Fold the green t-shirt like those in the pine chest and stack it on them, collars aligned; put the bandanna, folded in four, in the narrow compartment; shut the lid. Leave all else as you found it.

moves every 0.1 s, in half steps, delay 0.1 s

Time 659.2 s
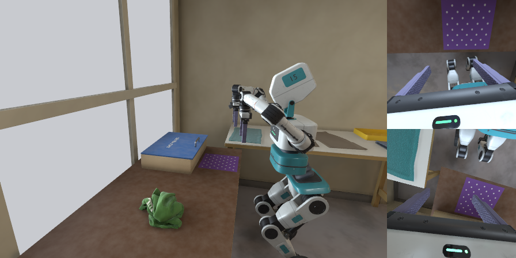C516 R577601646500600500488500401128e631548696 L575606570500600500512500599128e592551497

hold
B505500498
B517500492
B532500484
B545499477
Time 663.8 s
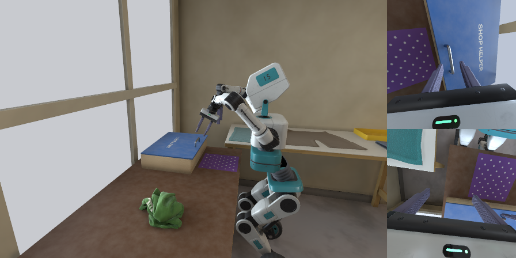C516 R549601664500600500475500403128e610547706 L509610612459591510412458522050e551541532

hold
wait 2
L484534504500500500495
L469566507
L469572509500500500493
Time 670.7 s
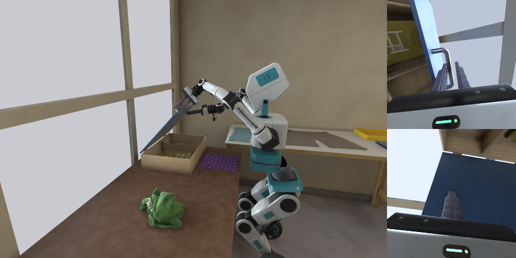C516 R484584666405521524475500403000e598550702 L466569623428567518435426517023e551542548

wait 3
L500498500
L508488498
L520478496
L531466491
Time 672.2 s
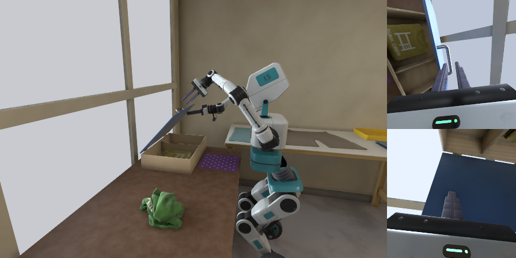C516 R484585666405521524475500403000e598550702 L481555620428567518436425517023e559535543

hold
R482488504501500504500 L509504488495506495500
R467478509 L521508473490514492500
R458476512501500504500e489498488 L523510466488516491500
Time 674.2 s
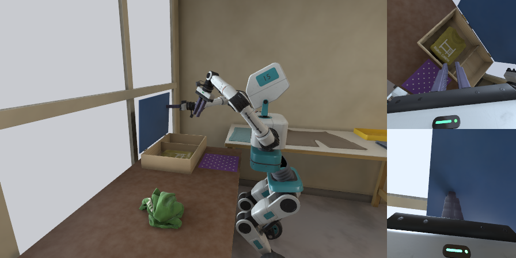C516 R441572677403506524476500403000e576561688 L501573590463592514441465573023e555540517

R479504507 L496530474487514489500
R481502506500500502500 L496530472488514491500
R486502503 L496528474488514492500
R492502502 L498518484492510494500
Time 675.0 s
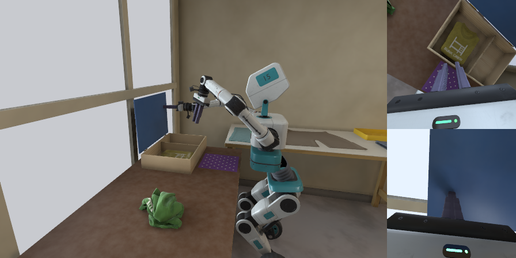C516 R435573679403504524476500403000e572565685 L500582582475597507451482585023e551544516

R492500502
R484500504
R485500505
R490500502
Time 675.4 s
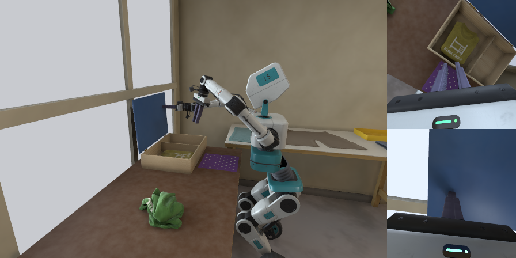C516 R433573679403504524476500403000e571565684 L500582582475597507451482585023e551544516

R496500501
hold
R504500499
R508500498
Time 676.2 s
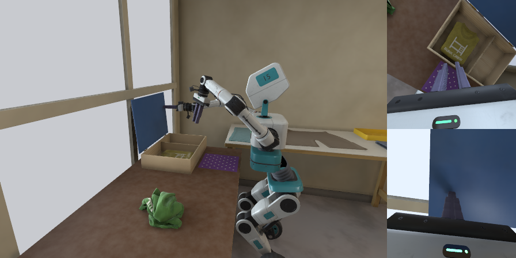C516 R436573678403504524476500403000e572565685 L500582582475597507451482585023e551544516

R519500494 Le506494501
R506500499
hold
hold
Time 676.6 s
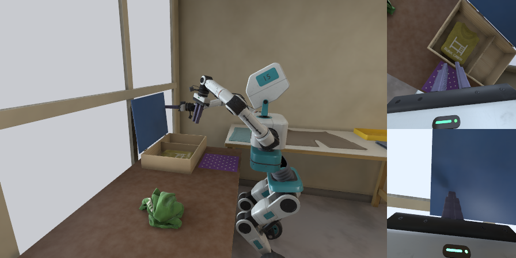C516 R439573678403504524476500403000e575562687 L500582582475597507451482585023e551544516

R539510491497500486510 L509508496498510498505
R580518484494500473513 L521516491495518495509
R596520482491502467500e562448529 L526516488494522493500
R592526481490502465519e554466529 L524518488494522493510
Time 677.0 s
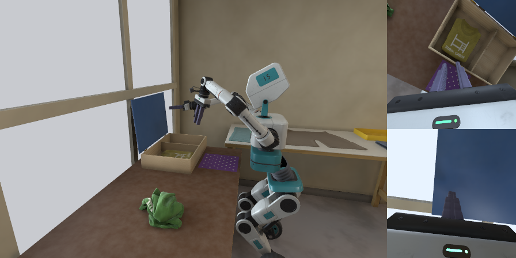C516 R451575676404516524475500403003e581556691 L503584581478597506459485590032e551544515

R590528480492500463500 L520520489494522493500
R592526481492500463507 L520518489494522493504
R590526480490500465500 L520518489492522494500
R588528480490500465506 L521518491492522494504
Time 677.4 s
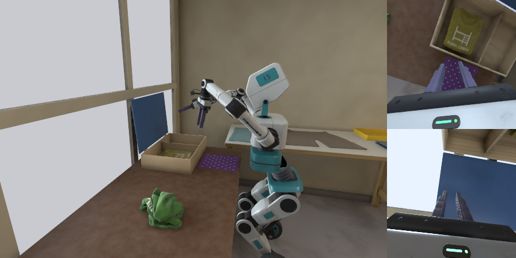C516 R473582671413545522475500403026e595548697 L508589578485599505476492597040e550547511

R586528481490500465500 L519518492494522493500
R586526481490500463505 L516518490494522493503
R585526479489500461500 L514520491496520493500
R584528481489500461504e516488500 L515520493497516495500
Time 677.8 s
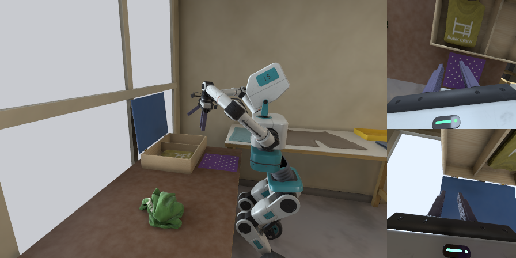C516 R490587667426565519475500403037e600546699 L512592577490599503491496599047e549549510

R582528481491500461500 L515518493497514497500
R582526481491500461505 L515518493499514496505
R580528480489500461500 L513518493499514494500
R580528480489502461505 L511518493497516495500
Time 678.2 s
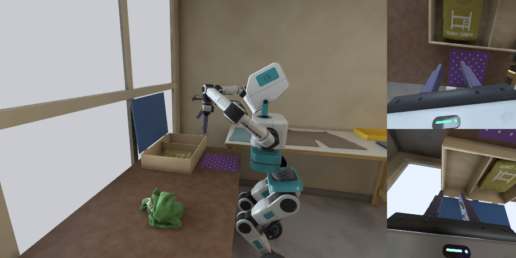C516 R508593663447584513476500403046e603545700 L515597575493600503502497600052e548551507

R580528482489502461500e500500498 L511518493497516497500
R578530482490500463504e498500498 L510520491499514496505
R576528481490500463500e494504499 L511520493499514496500
R574528481491500461505e489506498 L509518494497516497503
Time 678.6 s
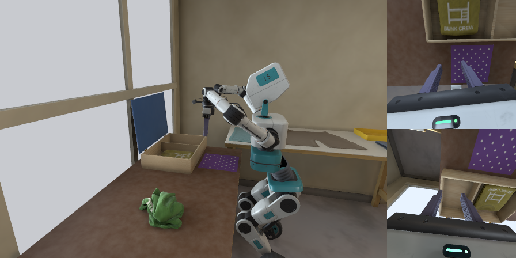C516 R525599659472596507475500403055e603545700 L517601573497600502514499599057e547554506

R572528482491500461500e485508499 L509518494497516497500
R564524483490500465500e488508501 L507518494499514494500
R539514491493500479500 L503512497
R514506497498500492500
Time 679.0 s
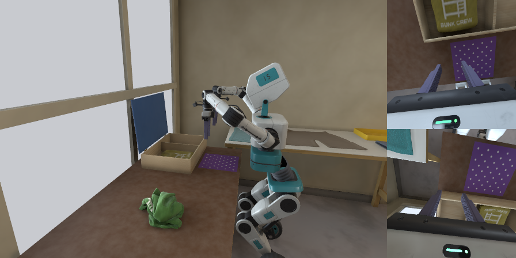C516 R540604656498600500475500403060e601546700 L519605572500600501524499597060e546556504

hold
hold
hold
R498500502 B499500497
B497500491
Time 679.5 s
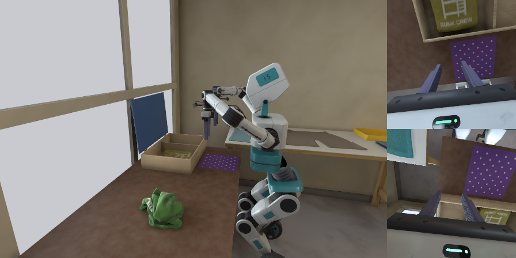C516 R541605655500600500475500403060e601547700 L519605572500600501524499597060e546556504

B495500483
B494500476
L500500502 B493500470
L500500502 B491500464
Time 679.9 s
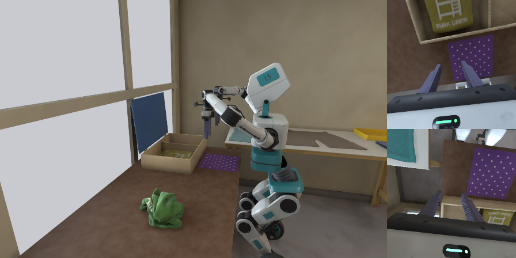C516 R546605660500600500471500404060e608547701 L520605577500600501529499596060e544556508

B489501458
B488501453
R502500500 B487501447
R502500502 B486500442
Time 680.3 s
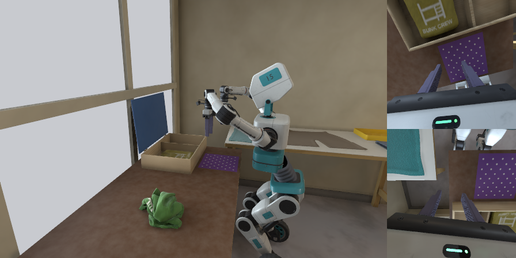C516 R559605668500600500459500409060e626547702 L524605590500600500541499591060e538556518

B484501437
B483501433
L500500500 B482501429
L500500502500502500500 B482501426
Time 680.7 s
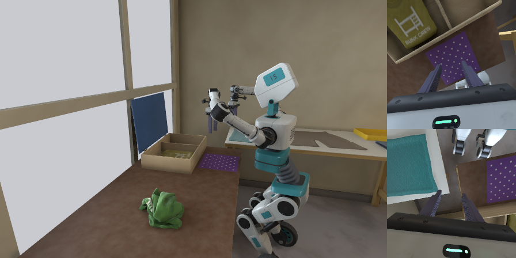C516 R583605679500600500442500418060e655547699 L532605608501600500558499582060e533556535

B481502423
B481502421
B480501419
B480501418
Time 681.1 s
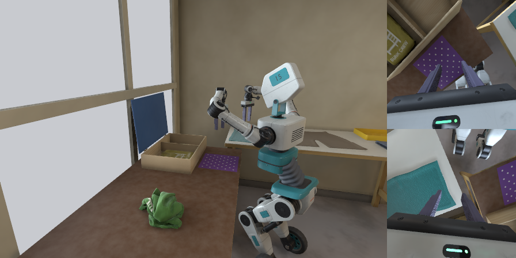C516 R613605685500600500425500434060e687547687 L547605628501600500576500565060e531556558

B479502418
B479502418
B480501418
B480501419
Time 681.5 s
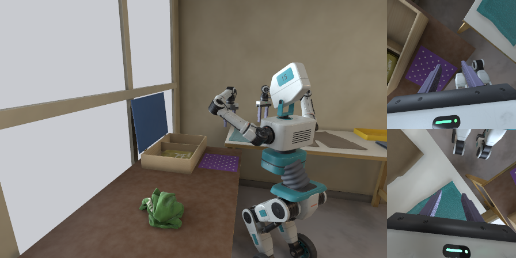C516 R646605683500600500410500455060e719547666 L568605645501600500590500544060e534556581

B480502421
B481502423
B482501426
B483501429
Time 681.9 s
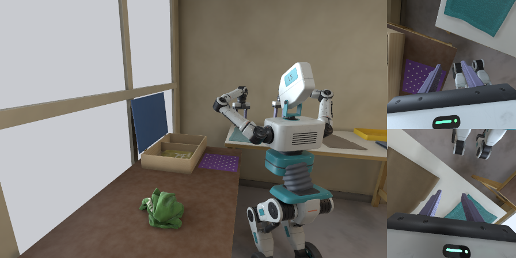C516 R676605673500600500402500479060e743547640 L592605656500600500598500521060e543556602

B483501433
B484501437
B485501441
B487501446
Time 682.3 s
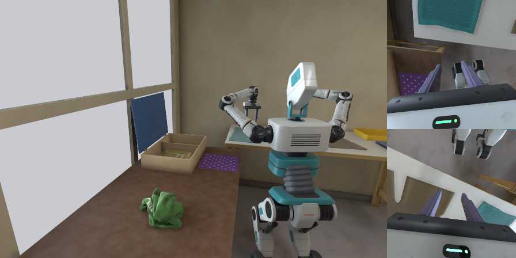C516 R700605660500600500400500500060e758547613 L614605660500600500600500500060e555556617

B488500452
L498500500 B490500458
B491500464
R498500502 B493500470
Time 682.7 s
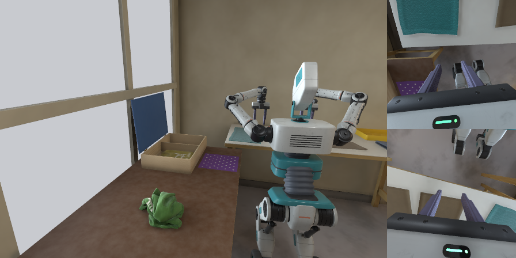C516 R715605647500600500401500515060e765547592 L630605660500600500599500484060e565556627

B494500477
L500500500 B496500484
R498500500 L498500498500498500500 B497500490
hold
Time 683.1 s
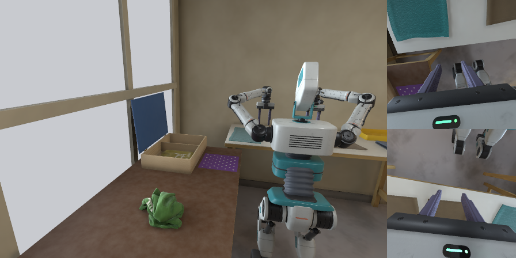C516 R722605640500600500403500523060e767547580 L638605659500600500597500477060e571556631

B496500500
B489500501
B480500500
B472500500
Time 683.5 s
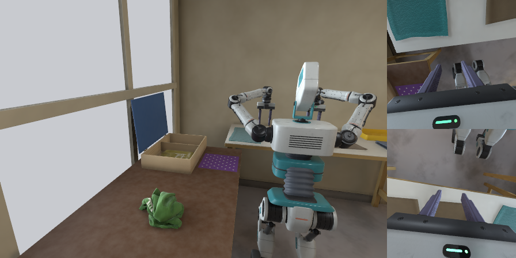C516 R721605637500600500403500523060e766547576 L637605656500600499597500477060e569556627

B465500500
B459500500
B453500500
B448500500
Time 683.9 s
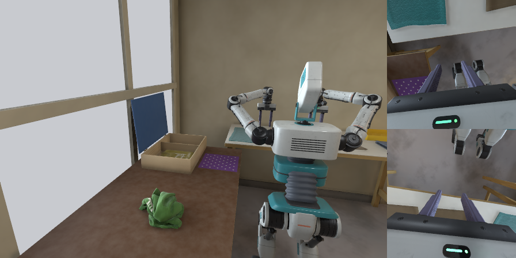C516 R718605623500600500403500523060e763547564 L634605643500600499597500477060e567556615

B443500501
B439500501
B435500500
B432500500
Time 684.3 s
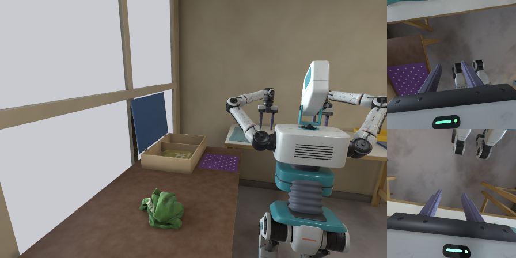C516 R712605599500600500403500523060e757547540 L628605618500600499597500478060e561556590

B431500501
B431500501
B431500500
B431500500
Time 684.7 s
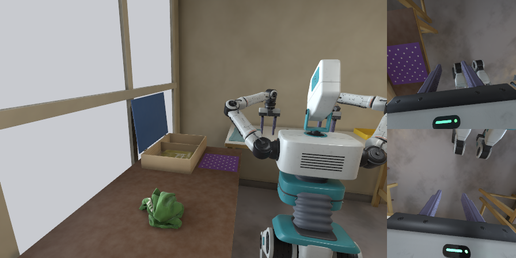C516 R704605565500600500403500523060e749547502 L620605585500600500597500478060e552556553

B433500501
B436500501
B439500501
B443500500
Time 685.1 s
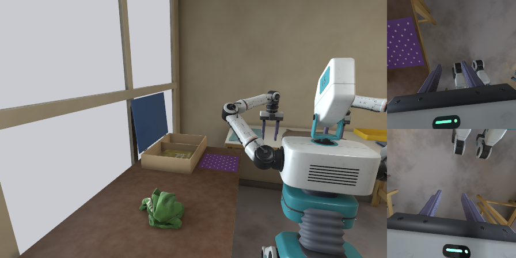C516 R698605540500600500403500522060e744547481 L614605559500600500598500478060e547556531

B448500500
B454500500
B460500501
B466500501
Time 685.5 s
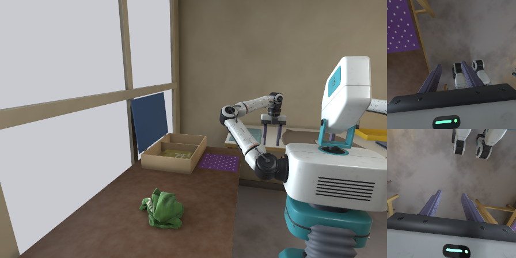C516 R692605517500600500403500522060e738547458 L608605536500600500598500478060e541556508

B473500500
B481500500
B489500500
hold
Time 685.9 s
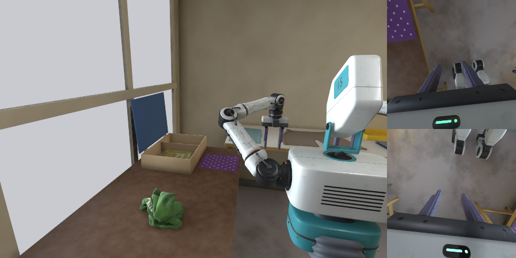C516 R689604505500600500402500522060e735547446 L606605524500600500598500478060e538556496

B501500504
B503500510
B503500517
B504500524
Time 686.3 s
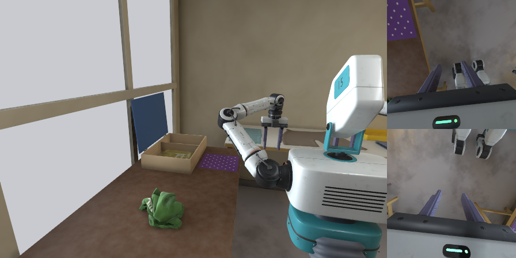C516 R688605506500600500402500521060e735547447 L604605523500600500598500479060e537556494

R498500500 L498500500 B506500530
B507501536
B508501542
B509500548
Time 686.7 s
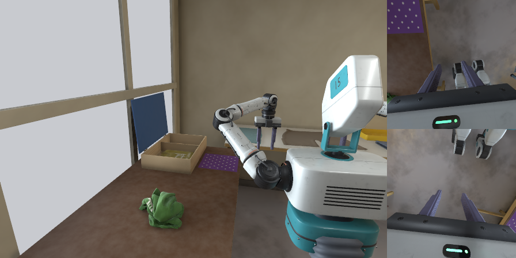C516 R680605513500600500401500512060e731547459 L594605524500600500599500488060e530556488

B510500553
L500500500 B512501558
R498500500 B513501563
B513501567
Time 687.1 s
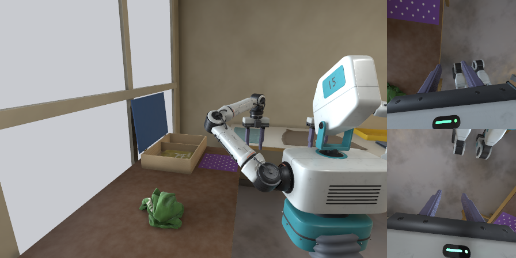C516 R663605525500600500400500496060e723547480 L577605521500600500600500504060e520556476

B514501570
L500500498 B515501574
Le501494494 B515501577
B515501579
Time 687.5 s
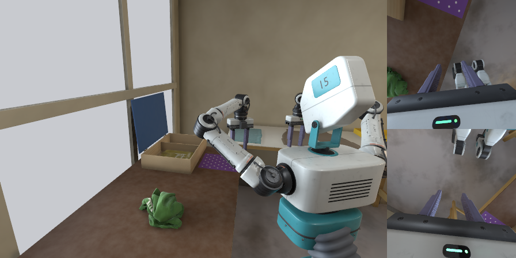C516 R635605538500600500404500471060e701547512 L552605513501600500596500529060e507556452

B516501581
B516501582
B517501582
B517501583
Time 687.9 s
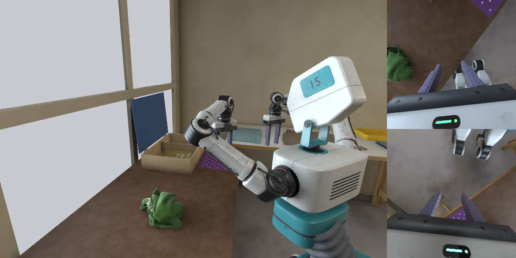C516 R604605543500600500414500448060e674547535 L530605498501600500586499552060e501556428

B516501583
B516502581
B516502579
B515501578
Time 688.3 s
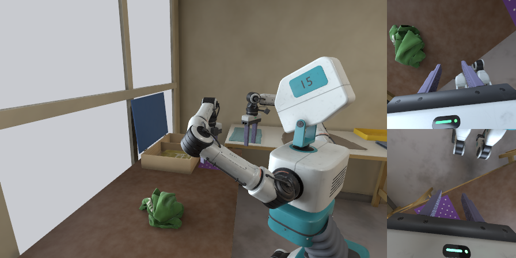C516 R576605541500600500428500431060e650547547 L514605481501600500572499570060e501556409

B515501576
B514501572
B514501568
B513500564
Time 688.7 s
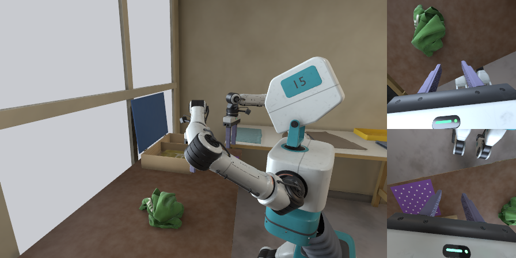C516 R544605531500600500448500414060e611547557 L500605457501600500551499586060e508556382

B512500560
B511501556
B510501551
B509500545
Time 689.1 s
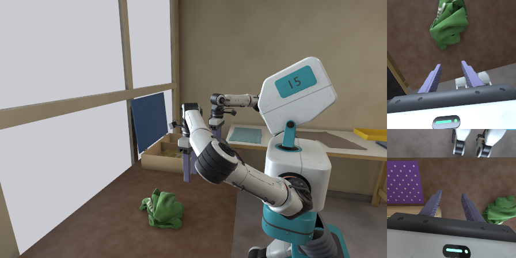C516 R527605521500600500463500407060e592547557 L495605441500600500537499593060e513556370

B507500538
L500500502 B506500532
B505500526
R500500502 B504500520
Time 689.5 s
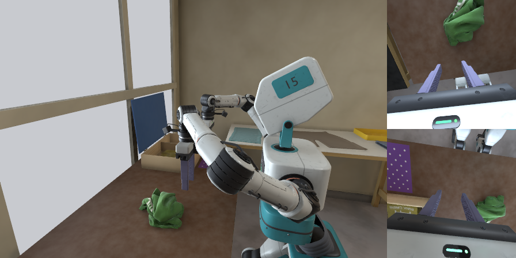C516 R515605511500600500475500403060e575547555 L493605428500600500525499597060e520556360

L500500502 B503500513
R502500502 L500498502 B502500507
hold
hold
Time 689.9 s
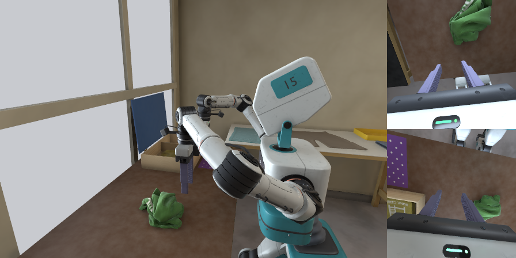C516 R511605508500600500479500402060e569547554 L493605424500600500521500598060e522556357

L500500500
hold
hold
R477516491486500503500
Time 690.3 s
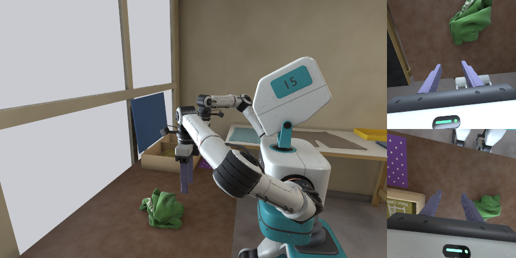C516 R511605508500600500479500402060e569547555 L493605424500600500521500598060e522556357

R455532482475500506497
R446540479471502507500
R448538479469502509500
R448536479469502509500
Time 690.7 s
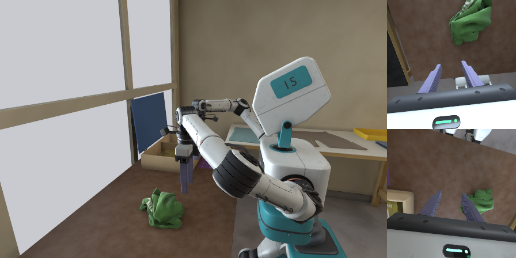C516 R502611504496598482479482404060e566553558 L493605424500600500521500598060e522556357

R448534479469502509500
R446534479469500509500e487540517
R448534479469500509497
R448534479469502509500
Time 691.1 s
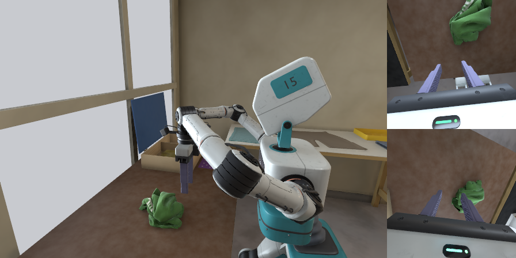C516 R489620499490590457480456412054e561565563 L493605424500600500521500598060e522556357

R448534479469502507500
R449534481469502507500
R449532481469502509497
R449532481469502509500
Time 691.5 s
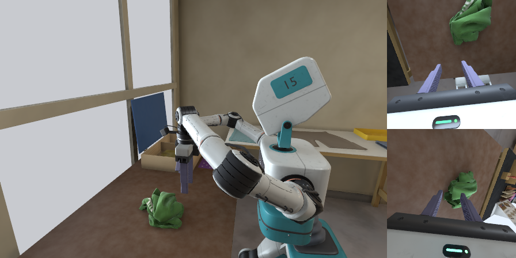C516 R479627495486578439482438424051e558574565 L493605424500600500521500598060e522556357

R449532481471502509500
R449532481471502509500
R453528484471502507500
R471518490482502504500
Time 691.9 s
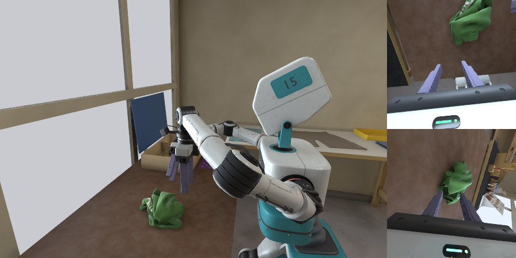C516 R467634490481562424485421440051e553587564 L493605424500600500521500598060e522556357

R489506496
R498498498500500502500
hold
R502500502
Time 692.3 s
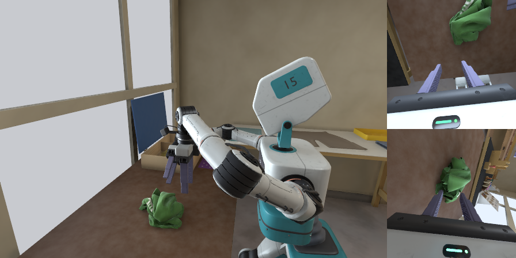C516 R464635490480557421486418444051e551593563 L493605424500600500521500598060e522556357

hold
R500502498498500500496
R495512487490500502500
R490524476482500504493
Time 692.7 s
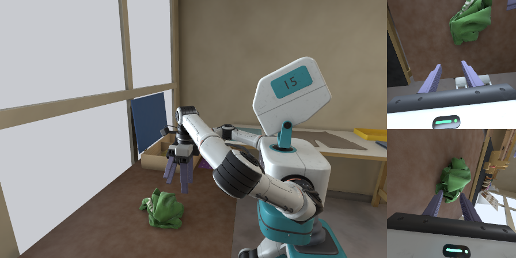C516 R464636488479555419487416447051e551594563 L493605424500600500521500598060e522556357

R489526470479500505500
R491522469479500507500e499562494
R491520469487500505500e498554490
R491522469e490536484
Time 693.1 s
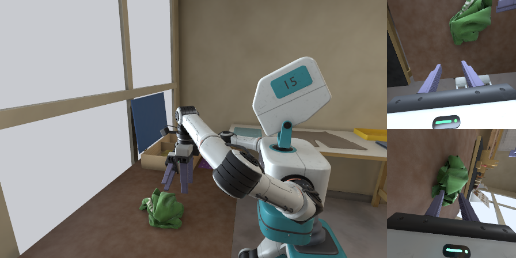C516 R463641483478543412490410458044e550604562 L493605424500600500521500598060e522556357

R491518467e490520484
R491516467
R491514467
R491512469
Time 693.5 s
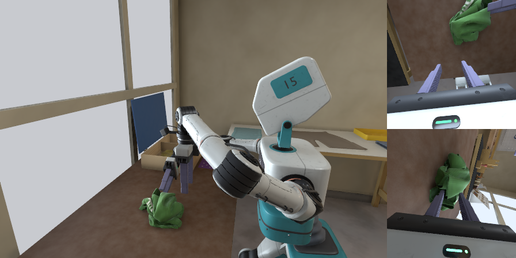C516 R460645475478542412490409459044e547609558 L493605424500600500521500598060e522556357

R496506480
hold
hold
R500500500
hold
